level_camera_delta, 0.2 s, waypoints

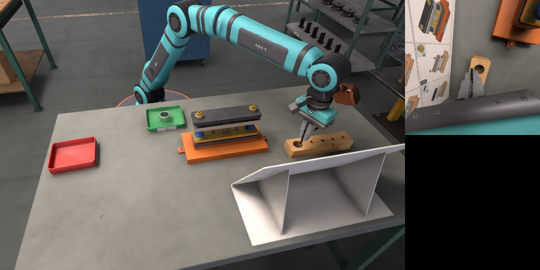R 332 571 604, 0 100 0, -59 0 81, 5. Camera 668, 1 69 73, 100 -1 0

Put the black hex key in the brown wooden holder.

R521516491500437500495
